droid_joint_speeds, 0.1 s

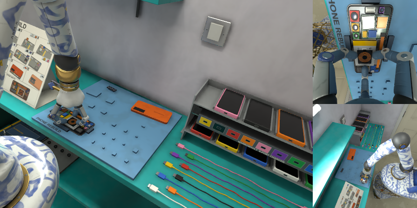R joints -1 25 16 131 -16 26 60, 386 90 828, 0 0 -100, 87 -50 0, 39, tips 0 -28 133, 24 14 133, -24 14 132. Torso joints 504. Base. Camera -34 -390 1375, 76 30 -57, 47 -87 17

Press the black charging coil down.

[0.00, 0.00, 0.00, 0.00, 0.00, 0.00, 0.00, 0.79, 0.000, 0.000, 0.000, -0.011, -0.005, 0.000, 0.011, -0.005, 0.000, 0.000, 0.000, 0.000, 0.00]
